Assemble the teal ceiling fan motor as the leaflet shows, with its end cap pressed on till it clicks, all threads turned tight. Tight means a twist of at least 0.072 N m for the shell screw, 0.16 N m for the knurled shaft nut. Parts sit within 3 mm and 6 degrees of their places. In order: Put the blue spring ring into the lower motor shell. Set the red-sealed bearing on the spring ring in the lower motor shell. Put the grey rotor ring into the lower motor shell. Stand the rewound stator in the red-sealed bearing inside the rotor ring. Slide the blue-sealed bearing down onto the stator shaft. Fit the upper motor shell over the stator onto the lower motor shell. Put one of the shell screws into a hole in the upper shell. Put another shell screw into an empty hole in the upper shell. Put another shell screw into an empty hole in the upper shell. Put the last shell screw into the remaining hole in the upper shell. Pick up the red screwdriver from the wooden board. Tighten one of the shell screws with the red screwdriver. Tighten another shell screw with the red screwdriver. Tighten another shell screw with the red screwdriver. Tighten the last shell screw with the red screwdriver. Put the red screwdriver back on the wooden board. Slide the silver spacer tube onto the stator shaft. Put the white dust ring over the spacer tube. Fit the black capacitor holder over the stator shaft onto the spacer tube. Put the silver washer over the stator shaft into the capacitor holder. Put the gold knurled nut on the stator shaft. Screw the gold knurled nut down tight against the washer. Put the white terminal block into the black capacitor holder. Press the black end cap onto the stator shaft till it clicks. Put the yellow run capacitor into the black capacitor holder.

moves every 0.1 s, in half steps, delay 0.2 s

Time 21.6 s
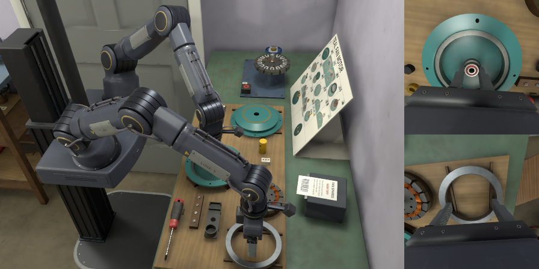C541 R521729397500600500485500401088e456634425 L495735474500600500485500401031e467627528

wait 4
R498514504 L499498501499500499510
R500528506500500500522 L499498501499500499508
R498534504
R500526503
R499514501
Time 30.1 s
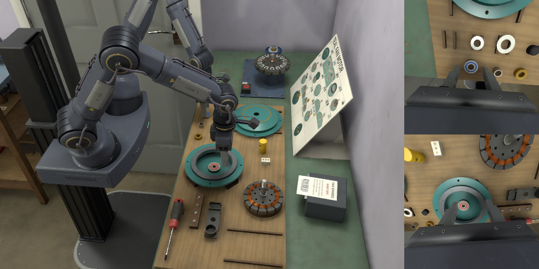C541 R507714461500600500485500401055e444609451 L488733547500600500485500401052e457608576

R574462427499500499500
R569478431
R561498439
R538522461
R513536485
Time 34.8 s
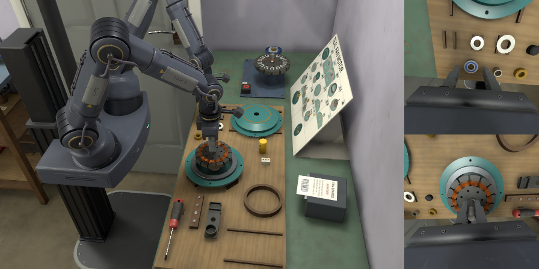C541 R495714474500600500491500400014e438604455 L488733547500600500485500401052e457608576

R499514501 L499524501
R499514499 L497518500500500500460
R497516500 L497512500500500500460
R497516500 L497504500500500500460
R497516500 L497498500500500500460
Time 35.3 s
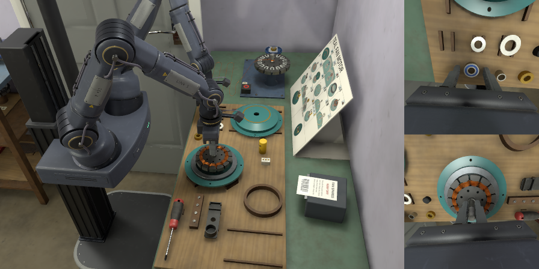C541 R495719474500600500491500400014e440606455 L488738548500600500484500401051e460610574

R497516500 L497498500500500500465
R497516500
R497514500
R499506501 L500498500
hold
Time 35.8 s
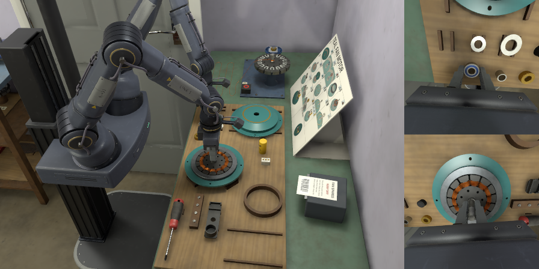C541 R495725474500600499491499400014e444608457 L488738547500600500484500401034e461611574

hold
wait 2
R497492500
hold
hold
R499492501
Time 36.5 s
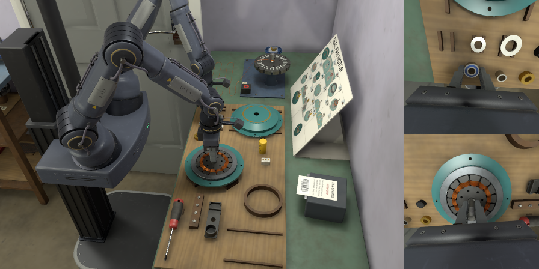C541 R495725474500600500491500400014e444609457 L488738547500600500484500401034e461611574

R497490500
hold
hold
hold
R497498500500500500514
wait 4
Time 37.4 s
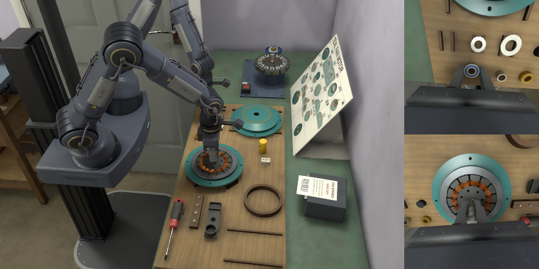C541 R495725474500600500491500400024e444609457 L488738548500600500484500401034e461610574

hold
R497496500 L497492500
R500474500 L497470497
R499448499 L499446490
R497418494 L501430463
R498404483500496500532 L504430438
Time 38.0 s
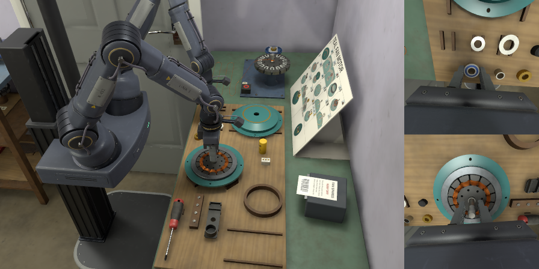C541 R495722474500600500491500400028e443608456 L488734547500600500484500401034e459609575

R498422463500478500500 L508444412
R497452442500460500500 L509460400
R496482424500444500500 L509468394
R496496412500434500500 L509468394
R497506404500430500500 L508468396
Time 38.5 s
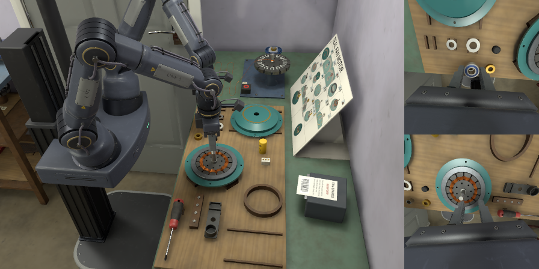C541 R495704464501600500511500401038e432602449 L490720527500600500484500401034e454605570

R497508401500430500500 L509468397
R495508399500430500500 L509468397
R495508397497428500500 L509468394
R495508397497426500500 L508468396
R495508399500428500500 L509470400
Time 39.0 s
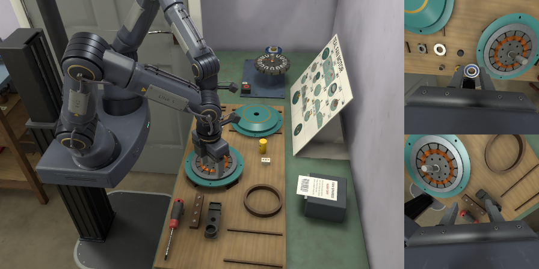C541 R494706439500600501567500426060e428604436 L493712500500600500484500401034e457608555

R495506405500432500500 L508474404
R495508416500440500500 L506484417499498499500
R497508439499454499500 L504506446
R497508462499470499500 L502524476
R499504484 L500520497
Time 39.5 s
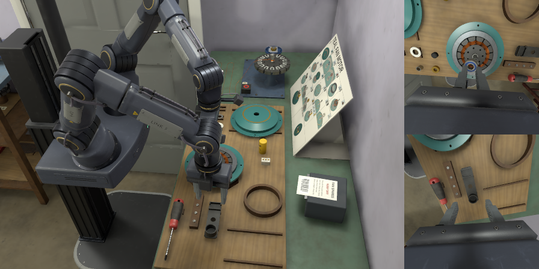C541 R493708414500600501597500476060e427608426 L495706475500600500485500401011e459614539

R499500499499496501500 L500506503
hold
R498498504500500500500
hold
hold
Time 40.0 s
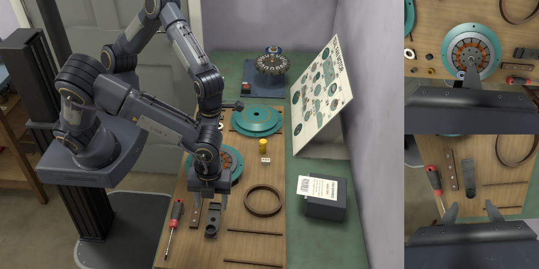C541 R493709411500600500599500485060e427610424 L495710473500600500485500401000e461616535

L488486508500506500540
L474478519500516500540
L448492536500536500540
L431522547500550500540
L437552541500542500539
L458568526500522500500
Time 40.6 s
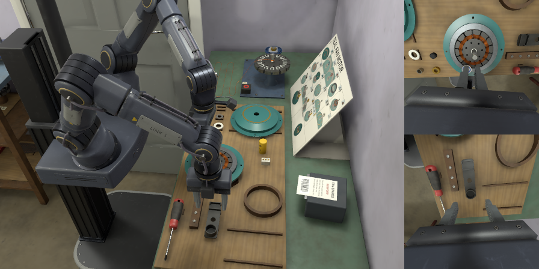C541 R493709411500600500599500485060e427610424 L488708478500600500468500405020e458613539

L481564512
L493550507501502501500
L497526503
hold
hold
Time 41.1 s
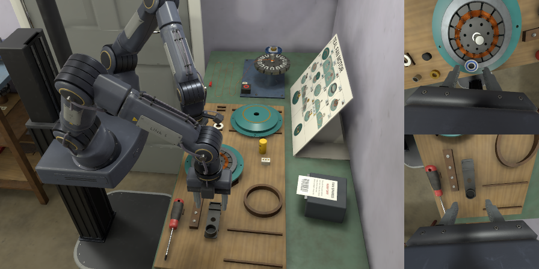C541 R493709411500600500599500485060e427610424 L481723483500600500454500411052e460613539

hold
hold
hold
L498498504
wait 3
L500510503499500499500
L500522503
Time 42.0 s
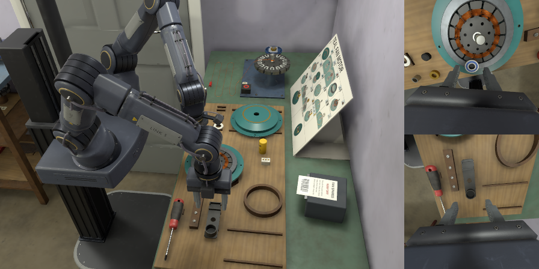C541 R493709411500600500599500485060e427610424 L481723483500600500454500411052e460614539

L499526501
R499498501 L499520501
L499510501
hold
hold
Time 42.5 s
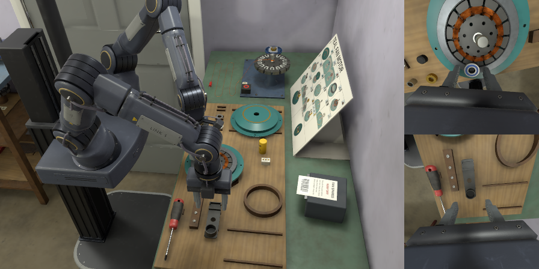C541 R493709411500600500599500485060e427610424 L481728483500600500454500411052e461616537

L499498501500500500460
L499500501500500500460
L499500501500500500460
hold
L499498501500500500462
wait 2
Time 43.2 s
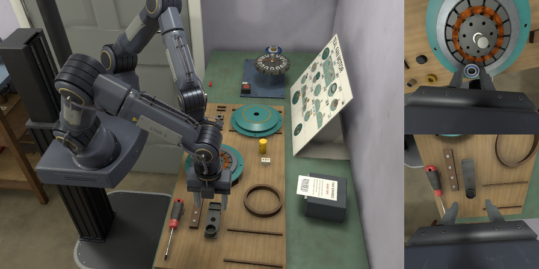C541 R493709411500600500599500485060e427610424 L481729483500600500454500411034e462616537

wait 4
L498476504
L498452504
L499428501
L503416497500498500500
L520420486500486500500
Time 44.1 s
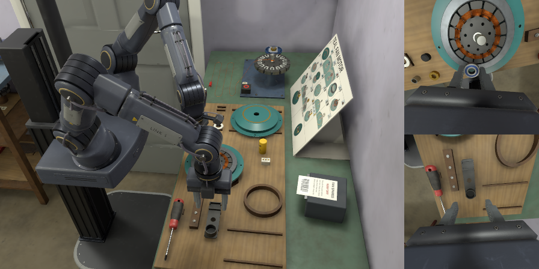C541 R493709411500600500599500485060e427610424 L481722483500600500454500411034e460614539

L540436475500472500500
L554468467500462500500
L557492465500462500500
L544510474499470499500
L527512485500482497500
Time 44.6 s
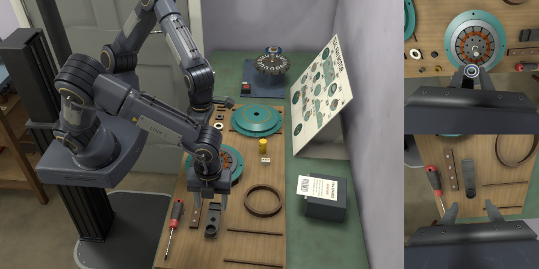C541 R493709411500600500599500485060e427610423 L490707477500600500473500404034e457611540

L510508496500492497500
hold
hold
hold
hold
L499502501
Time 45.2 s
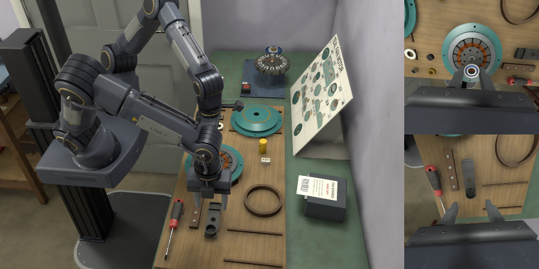C541 R493709411500600500599500485060e427610424 L495710474501600500485500401034e460615535

L499506501
L499510501
L497510503
L497510503
L499510501
L499510501
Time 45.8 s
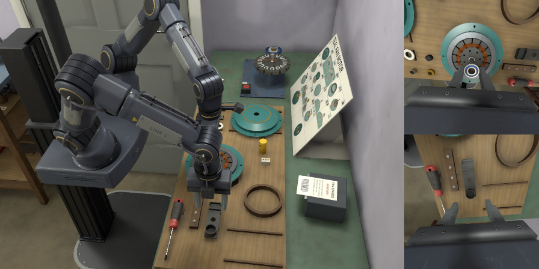C541 R493709411500600500599500485060e427610424 L495712474501600500485500401034e460616534

L500510503
hold
L499498501
hold
hold
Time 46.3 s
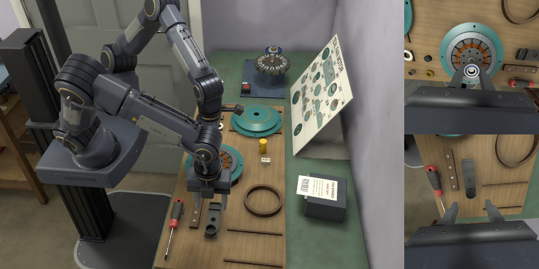C541 R493709411500600500599500485060e427610424 L495713474501600500485500401034e460617534

hold
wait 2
L498498504499500501510
L498498504499500501508
hold
hold
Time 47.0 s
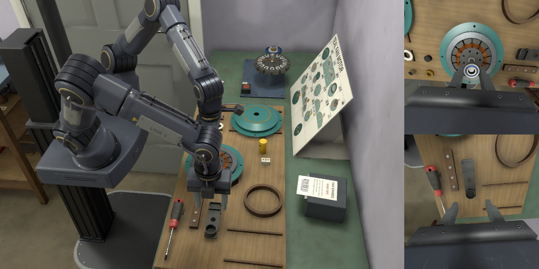C541 R493709411500600500599500485060e427610424 L495713474500600500485500401034e461617534

L499496501
L497488503
L497480503
hold
L500494503
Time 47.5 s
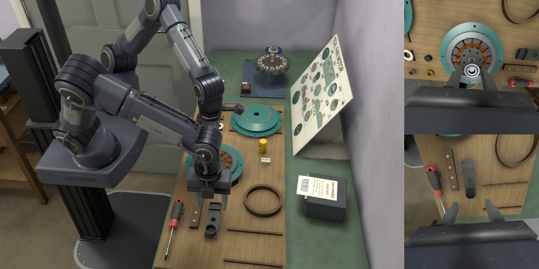C541 R493709411500600500599500485060e427610424 L495712474500600500485500401042e460616534

L500498503500500500482
hold
hold
L497506503
L497518503
